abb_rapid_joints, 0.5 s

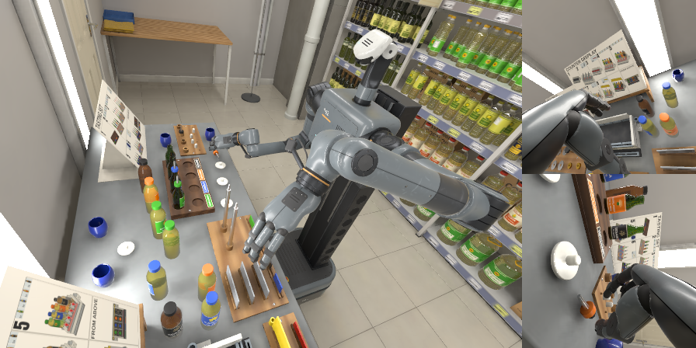R joints -21 14 -10 118 -40 -56 8, 459 -391 51, 13 -70 -70, 99 5 14, 22, tips 17 20 123, 26 73 125, 6 44 75, -13 40 66. L joints 66 99 -45 99 -99 79 -136, 558 378 378, 0 0 -100, -91 -42 0, 96, tips 17 13 122, 29 -106 123, 6 -107 125, -18 -107 121. Torso joints 686. Base. Camera 769 637 815, -39 -66 -64, -91 37 17
T_ROB_R: MoveAbsJ [-20.7,13.8,-10.2,117.5,-40.2,-55.8,8.4], vmax, fine, tool0;
T_ROB_R: g_MoveTo 22.4;
T_ROB_R: Set_thumb [17.0,19.5,123.5];
T_ROB_R: Set_index [25.9,72.9,124.7];
T_ROB_R: Set_middle [5.6,44.1,75.0];
T_ROB_R: Set_ring [-13.1,40.1,66.2];
T_ROB_L: MoveAbsJ [65.8,99.1,-45.5,98.6,-99.0,78.7,-135.5], vmax, fine, tool0;
T_ROB_L: g_MoveTo 96.0;
T_ROB_L: Set_thumb [16.9,12.7,122.0];
T_ROB_L: Set_index [29.1,-106.0,123.5];
T_ROB_L: Set_middle [5.6,-106.9,124.6];
T_ROB_L: Set_ring [-18.0,-107.0,121.0];
Set_torso [686.3];
Set_base [0.0,0.0,0.0];

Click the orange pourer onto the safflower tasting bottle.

T_ROB_R: MoveAbsJ [-21.2,13.1,-10.0,114.4,-42.4,-53.4,11.3], vmax, fine, tool0;
T_ROB_R: g_MoveTo 22.8;
T_ROB_R: Set_thumb [16.9,19.3,123.0];
T_ROB_R: Set_index [25.8,72.2,124.8];
T_ROB_R: Set_middle [5.6,44.2,75.0];
T_ROB_R: Set_ring [-13.2,40.3,66.8];
Set_base [-0.1,0.0,0.0];
